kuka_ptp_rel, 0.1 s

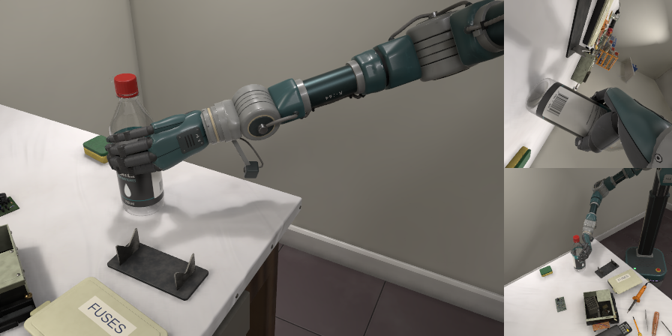R joints 2 58 -12 77 -134 -3 112, 596 -545 110, 72 -65 -26, 67 74 -2, 60, tips 13 9 125, 21 85 126, 4 84 126, -13 84 122, -29 86 109. Torso joints 707. Camera 604 174 538, -25 -79 -56, -96 29 0

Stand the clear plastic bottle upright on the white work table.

GRIP(46.0)
SET_thumb({thumb_x -1.0, thumb_y -5.9, thumb_z 0.0})
SET_index({index_x -0.2, index_y 2.3, index_z 0.0})
SET_little({little_x -0.1, little_y 1.0, little_z -0.3})
